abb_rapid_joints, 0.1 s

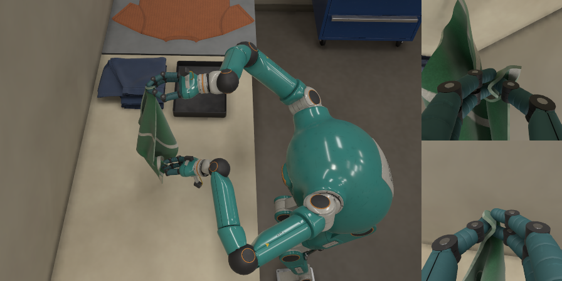R joints 157 47 -71 81 -130 84 -37, 639 -28 564, 99 -1 -14, 2 -98 21, 0, tips 0 -8 147, 12 7 148, -12 4 146. L joints 116 66 -61 119 -128 67 134, 615 48 235, 79 -36 -49, 54 78 30, 0, tips 0 10 146, 12 -2 147, -12 -5 148. Torso joints 341. Base. Camera 457 950 1651, 0 -58 -81, -100 0 0
T_ROB_R: MoveAbsJ [157.1,47.4,-71.5,81.2,-130.5,84.0,-37.4], vmax, fine, tool0;
T_ROB_R: g_MoveTo 0.0;
T_ROB_R: Set_thumb [0.0,-7.7,146.9];
T_ROB_R: Set_index [11.5,6.7,147.7];
T_ROB_R: Set_middle [-11.5,4.2,146.5];
T_ROB_L: MoveAbsJ [116.2,66.4,-60.6,119.3,-127.8,67.3,133.6], vmax, fine, tool0;
T_ROB_L: g_MoveTo 0.0;
T_ROB_L: Set_thumb [0.0,9.9,146.0];
T_ROB_L: Set_index [11.5,-2.3,146.9];
T_ROB_L: Set_middle [-11.5,-4.6,147.8];
Set_torso [340.8];
Set_base [0.0,0.0,0.0];

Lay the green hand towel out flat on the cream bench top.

T_ROB_R: Set_thumb [0.0,9.3,138.4];
T_ROB_R: Set_index [11.5,-6.7,141.3];
T_ROB_R: Set_middle [-11.5,-6.4,141.1];
T_ROB_L: Set_thumb [0.0,-5.7,138.7];
T_ROB_L: Set_index [11.5,9.3,141.2];
T_ROB_L: Set_middle [-11.5,7.7,141.8];
